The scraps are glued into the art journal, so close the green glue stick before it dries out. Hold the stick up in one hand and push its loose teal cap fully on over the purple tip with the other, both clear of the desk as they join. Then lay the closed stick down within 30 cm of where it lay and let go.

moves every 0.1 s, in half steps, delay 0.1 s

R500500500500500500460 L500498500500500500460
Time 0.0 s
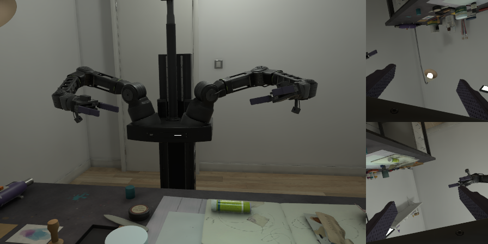C511 R423540520590515460540502591110e361505628 L574526499414507450544463418110e604509611

R504500496496498504460 L504494500501498494460
R511504487493492513460 L510486495503496486460
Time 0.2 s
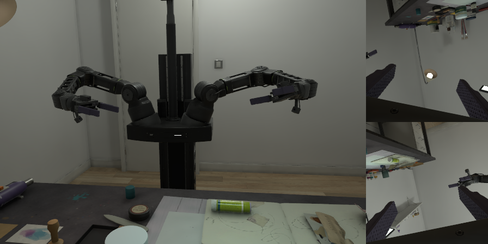C511 R423540519590516460540502592110e361505628 L575526499414507450544463418110e604509611

R518506476490488519460 L515476490504494478500
R525510465488484525460 L521468486505492469460
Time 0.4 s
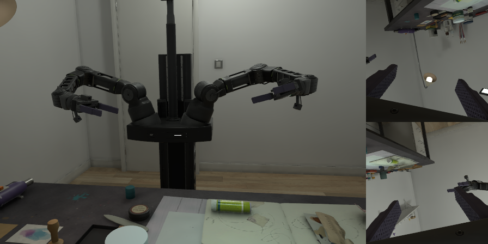C511 R425541518591520463536507593092e360504625 L576524498416514448543461419101e603505611

R528512461487482527500 L520462482505490465460
R528512461487482527500 L516460480507490465500
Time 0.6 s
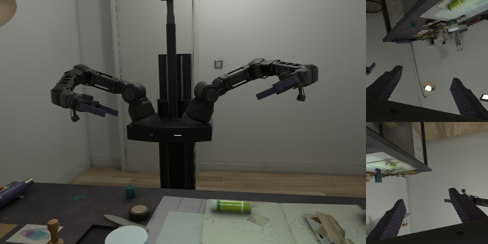C511 R428542513591527468529515595074e360502618 L578520496420525446541457419083e601498611

R526510461487484527500 L512458479507490465500
R524510461485484528500 L508458477505490465500
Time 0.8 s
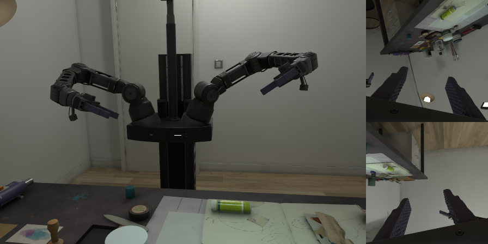C511 R431543509590535473520523595056e360500611 L580516494426537444538454420065e597490609

R524512461485484530500 L503460474504492463500
R526512459485484530500 L497460472506492463500
